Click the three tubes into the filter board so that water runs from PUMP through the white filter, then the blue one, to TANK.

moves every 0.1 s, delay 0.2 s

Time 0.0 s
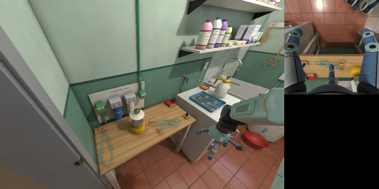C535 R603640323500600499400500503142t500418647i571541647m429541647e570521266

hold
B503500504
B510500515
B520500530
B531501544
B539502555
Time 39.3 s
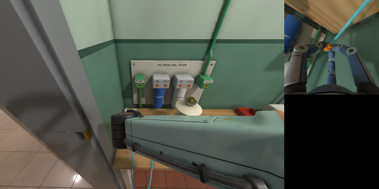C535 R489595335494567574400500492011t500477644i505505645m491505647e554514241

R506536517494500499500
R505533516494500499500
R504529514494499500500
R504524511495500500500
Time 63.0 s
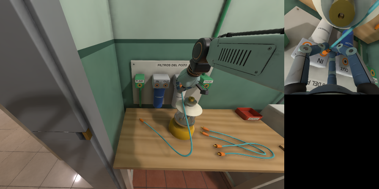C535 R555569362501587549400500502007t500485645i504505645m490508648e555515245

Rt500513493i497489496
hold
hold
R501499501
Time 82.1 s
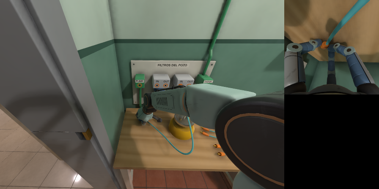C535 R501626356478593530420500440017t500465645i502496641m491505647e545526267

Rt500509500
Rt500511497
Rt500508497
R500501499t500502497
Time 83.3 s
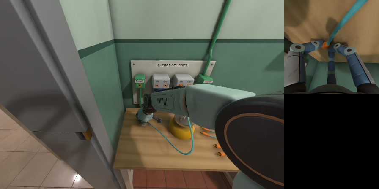C535 R501626356478593530420501440014t500469646i502498641m490505647e545526267

Rt500502502
hold
hold
hold
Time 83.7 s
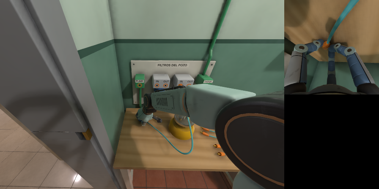C535 R501626356478593530420501440014t500469649i502498641m490505647e545526267

Rt500504499i500498499
hold
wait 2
Rt500491500i504502504
Rt500492499i505503504
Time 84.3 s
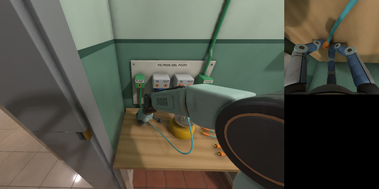C535 R501626356478593530420501440014t500470649i502498641m490505647e545526267

Rt500493498i506503504
Rt500496498i502502501
Rt500500499i498501499
Rt500502500i497501499
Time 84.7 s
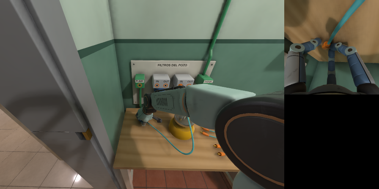C535 R501626356478593530420501440021t500462648i506500645m491505647e545526267

Rt500503500
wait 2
R501500499
R502499497
R502499498
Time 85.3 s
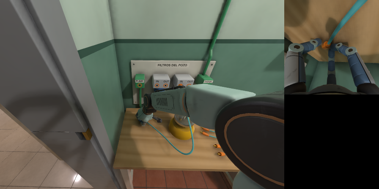C535 R501626356478593530420500440019t500464647i505502645m491505646e545526267

hold
hold
hold
Rt500510500
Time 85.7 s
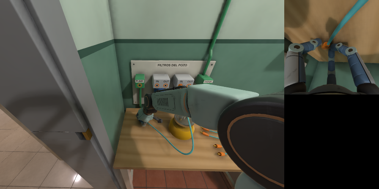C535 R502626355478593530420500440019t500464647i505502645m491505646e545525266

Rt500506502
Rt500513497
Rt500515495
Rt500517493i498500499
Rt500516493i497497498
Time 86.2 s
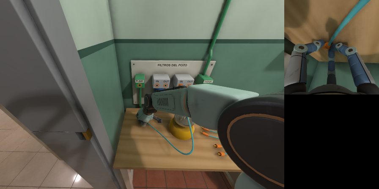C535 R502626355478593530420500440013t500473647i505503645m491505647e545525266

Rt500515494i495493496m501499500
Ri495488494m502497499
Ri495488494m503495499
Rm504492498
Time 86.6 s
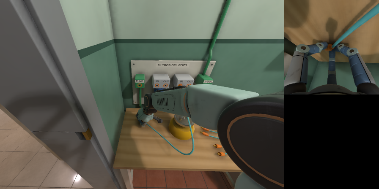C535 R502626355478593530420500440012t500481644i505508646m490507647e545525266

Rm504491498
hold
R500498500500500501500
R500487499501500501500m500498498
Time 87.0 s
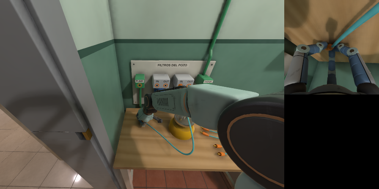C535 R502626355478593530420500440011t500480645i505508646m491506648e545525266

R500474499503500502500m498499499
R500465497510502506500m496499499
R500464496516504510500m498496498
R499466495519506512500i496490496m500494498
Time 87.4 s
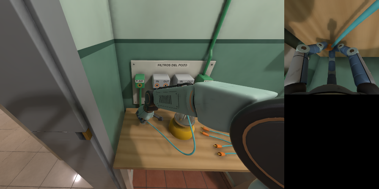C535 R502619355475591534420500440012t500480645i505508645m490507647e546523263

R499471496519508512500m503493498
R499477496515507509500
R499482497511506507500
R499488498508505504500m503498500
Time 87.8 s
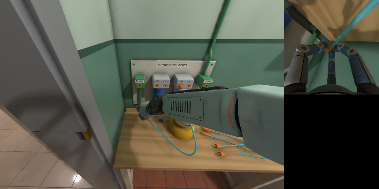C535 R501604354466573559414502448012t500480645i505508645m489506647e552516249

R499493498505503502500m504497499
R499496499502502501500m506496499
R499497499501502501500m506494497
R499497499m506493496
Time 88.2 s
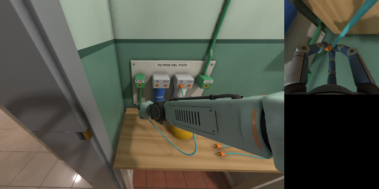C535 R501599353465564568412502453012t500480645i505508646m490507648e554514243

R499497499501502500500i495490495m505492496
R499497499502502500500
R499497499502503500500e502500498
R498494498501504500500e500495498
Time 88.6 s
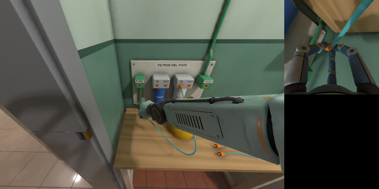C535 R501598353465563569411501455011t500480645i506508646m491506648e555514242

R497490499502507500500
R497485500500510500500
R497477501497513500500
R496474500493515499500
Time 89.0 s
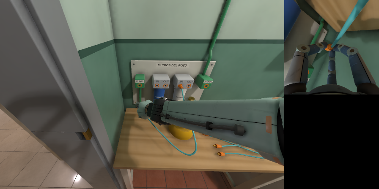C535 R500595352471562573408502461011t500480645i506508646m491506648e555514241

R494472501490517498500
R494472506491517499500
R495473512493516500500
R498479516496511500500
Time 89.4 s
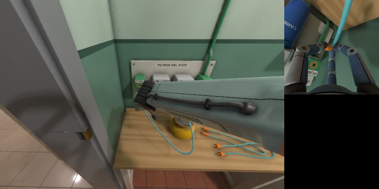C535 R499583353489570570401501483011t500480645i506507646m491506648e555514241

R499486517498505500500
R501492511
hold
R500499500
